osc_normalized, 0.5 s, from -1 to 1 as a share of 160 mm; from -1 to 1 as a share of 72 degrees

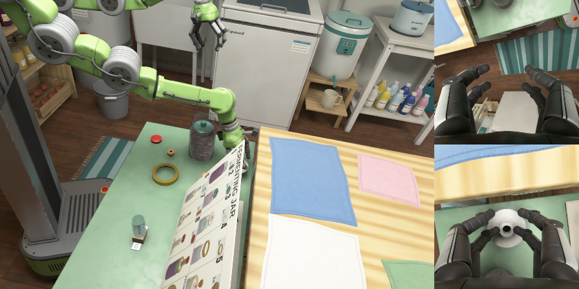R 686 -320 46, 35 -20 -91, -49 -87 0, 38, tips 18 -27 147, 18 27 147, -18 20 147, -18 -21 146. L 618 8 329, 22 -12 -97, -76 60 -24, 60, tips 18 38 147, 18 -37 146, -18 -37 146, -18 37 146. Base. Camera 329 -1026 802, 25 70 -66, 96 -25 11

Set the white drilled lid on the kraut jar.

[-0.064, 0.189, 0.603, 0.000, -0.005, 0.206, 0.39, 0.000, 0.000, 0.000, 0.000, 0.000, 0.000, 0.000, 0.000, 0.000, 0.000, 0.000, 0.000, -0.003, 0.000, 0.002, 0.000, 0.000, 0.000, 0.04, 0.000, 0.000, 0.000, 0.000, 0.000, 0.000, 0.000, 0.000, 0.000, 0.000, 0.000, 0.000, 0.000, 0.000, 0.000]
